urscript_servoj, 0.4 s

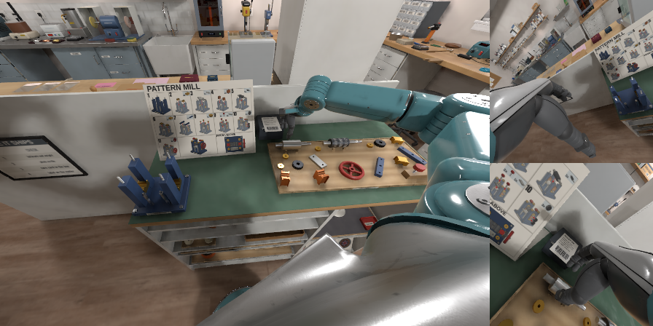R joints 77 77 -76 106 53 -66 62, 508 -448 988, 0 1 -100, 91 -42 -1, 52, tips 15 13 125, 24 80 126, 7 80 125. L joints 120 48 -57 110 89 -115 59, 413 230 1322, 0 0 -100, -100 0 0, 96, tips 15 12 123, 21 -106 124, 4 -106 125. Torso joints 329. Base. Head -30 48. Camera 129 -39 1383, 58 -34 -74, -50 -87 0
servoj([1.3465, 1.3481, -1.3334, 1.8556, 0.9272, -1.1506, 1.0809]) # right
rq_move(118) # right
set_thumb([0.015, 0.013, 0.125]) # right
set_index([0.024, 0.080, 0.126]) # right
set_middle([0.007, 0.080, 0.125]) # right
servoj([2.0940, 0.8324, -0.9922, 1.9115, 1.5546, -2.0038, 1.0313]) # left
rq_move(0) # left
set_thumb([0.015, 0.012, 0.123]) # left
set_index([0.021, -0.106, 0.124]) # left
set_middle([0.004, -0.106, 0.125]) # left
set_torso([0.329])
set_base([0.000, 0.000, 0.0000])
set_head([-0.5232, 0.8361])

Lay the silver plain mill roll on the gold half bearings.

servoj([1.2567, 1.3805, -1.3603, 1.7338, 0.9094, -0.9740, 1.0279]) # right
servoj([2.0933, 0.8342, -0.9919, 1.9115, 1.5545, -2.0033, 1.0297]) # left
set_base([0.000, 0.000, -0.0001])
